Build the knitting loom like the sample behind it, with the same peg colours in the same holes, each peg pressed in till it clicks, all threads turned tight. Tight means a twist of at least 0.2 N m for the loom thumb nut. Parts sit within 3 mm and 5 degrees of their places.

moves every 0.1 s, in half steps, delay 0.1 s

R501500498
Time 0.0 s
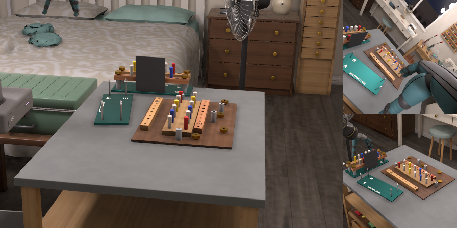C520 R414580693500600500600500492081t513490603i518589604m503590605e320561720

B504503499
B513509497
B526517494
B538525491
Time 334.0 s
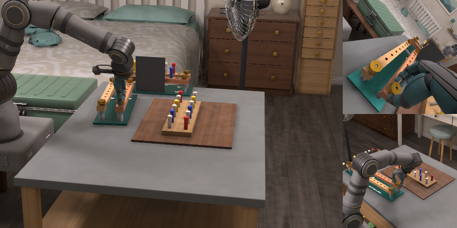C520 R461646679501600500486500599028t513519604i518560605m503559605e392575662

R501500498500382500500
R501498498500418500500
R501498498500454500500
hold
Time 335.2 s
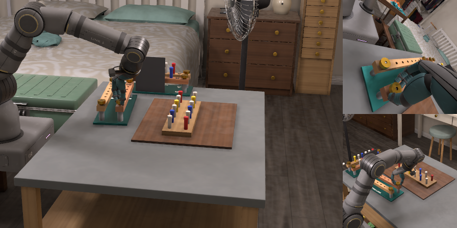C520 R461646679501600500462500593021t512522605i518556605m503555605e400580660

R500498500502646501500t502512497i500495499m500497499
R500498500502646501500t503518495i499493498m500495498
R501498498500646500500
R501500498500644500500i499492498m500494498
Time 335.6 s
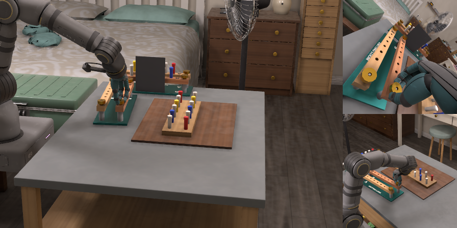C520 R461646679500600500543500590018t513524604i518554605m503555605e383572664

R501500498500636500500
R501498498500628500500m500493498
R501498498500618500500i500491497e442502545
R501498498501612498500
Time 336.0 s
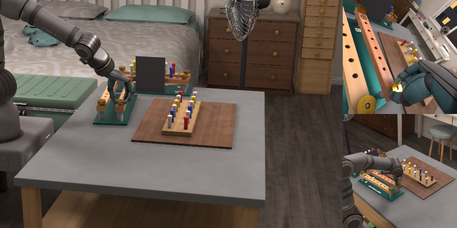C520 R461646679499600500594501535018t513525604i518555605m503555605e367569671

R503498499501606498500
R503498499500612500500e492516590
R504496497499622502500t500514496i499490497m501492497
R504496497499634502500e528542634
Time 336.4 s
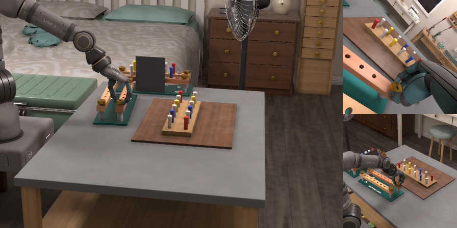C520 R461646680500600502597500474018t513525604i518555605m503555606e362570681

R502498496497642501500
R502500496497646501500
R500500496499646502500
R500500496501646503500
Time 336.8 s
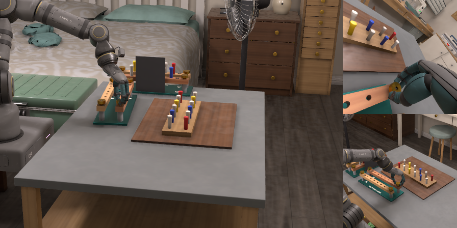C520 R462646679501600501549500413018t513524604i518555605m503555606e368579703

R500498496501646503500
R499498497501638503500
R499498497501624503500
R497498496499590502500
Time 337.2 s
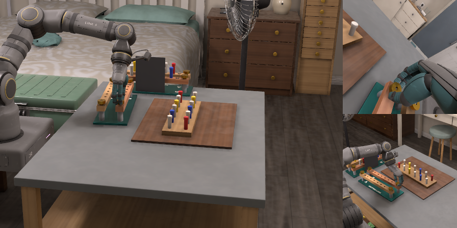C520 R462647679500600501471501404018t513524604i518554605m503554605e386593715

R498498499500552500500t500513496i499493498m500495498
R498498499500522500500t501515496m500494498
Rt501516495i499492498
hold
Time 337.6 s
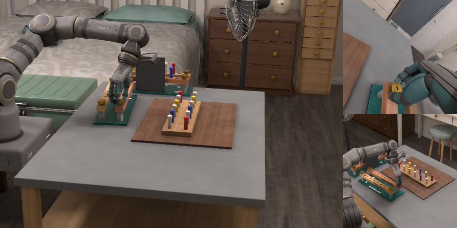C520 R462647679500600500442500418018t513524605i518554605m503554605e397599714

hold
R498498499502484501500t500511497i500494498m501496498
R498498499502464501500t500503499i500498499m500499499
R498498499501426498500t500499500i500501500m500501500e431458504
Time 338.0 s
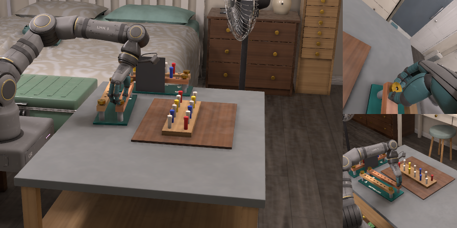C520 R462647679500600501445500417018t513524604i518555605m503554605e397599714

R498498499501390498500t499499500i500501500m500502500
R498498499501366498500t499498500i500502500m500502500
R499498497498356499500t499498500i500502500m500503500
R499498497499352497500t499497500i500503500m500503500
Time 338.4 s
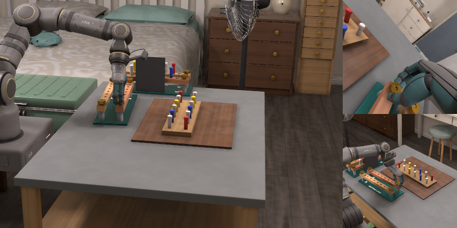C520 R461646679500600501500501400023t513521605i518557605m503556605e384591714

R500498500499352497500t500498500
R500500500501352498500i500501500
R499504502500356500500m500501500
R500508500500368500500m500501500
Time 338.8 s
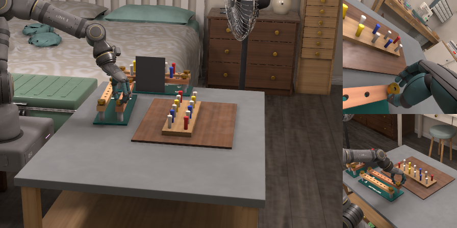C520 R461645679501600502575501433027t513519605i518559605m503559605e366577700

R500510500498380499500
R501506498499392497500
R499502497499396497500
R500500496499396497500
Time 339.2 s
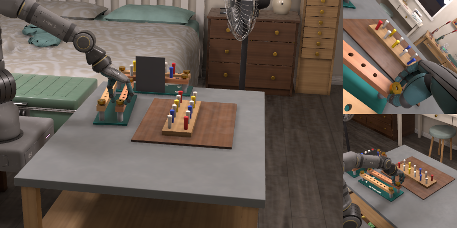C520 R461646680500600502600500495028t513519605i518559605m503560605e362570679

R502500496499390497500
R504498497499376497500
R503498499502364496500
R503496499502356496500
